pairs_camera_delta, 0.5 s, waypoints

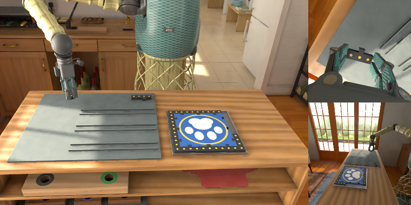R -392 -51 1269, -3 84 54, 46 49 -74, 69. Base. Camera 725, 2 -84 -53

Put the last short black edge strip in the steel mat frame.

position x=+169 y=+25 z=-32 rotation rx=+0.7 ry=-28.4 rz=-18.4 grip=-9 | base forward=+0 left=+0 turn_left=+0.0
